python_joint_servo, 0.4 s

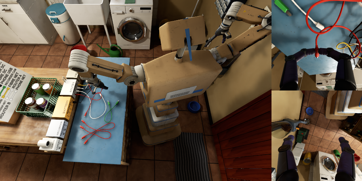R joints 11 131 7 129 -73 42 44, 227 -439 266, 0 0 -100, 0 100 0, 126, tips 0 -74 146, 0 74 147. L joints -5 132 -62 131 -1 5 -12, 182 500 66, 21 -13 -97, 52 85 0, 5, tips 0 11 129, 0 -10 130. Torso joints 567. Base. Camera -453 344 1077, 47 -9 -88, -24 -97 -3
right.servo_j([0.183, 2.291, 0.116, 2.256, -1.280, 0.731, 0.776])
right.gripper.move(0.126)
right.move_thumb(0.000, -0.074, 0.146)
right.move_index(0.000, 0.074, 0.147)
left.servo_j([-0.094, 2.297, -1.074, 2.283, -0.023, 0.094, -0.206])
left.gripper.move(0.005)
left.move_thumb(0.000, 0.011, 0.129)
left.move_index(0.000, -0.010, 0.130)
torso.move(0.567)
base.move(0.000, 0.000, 0.000)

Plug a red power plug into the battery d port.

right.servo_j([0.185, 2.290, 0.115, 2.257, -1.281, 0.731, 0.776])
left.servo_j([-0.034, 2.330, -1.116, 2.313, -0.039, -0.010, 0.401])
left.gripper.move(0.000)
left.move_thumb(0.000, -0.001, 0.120)
left.move_index(0.000, 0.010, 0.116)
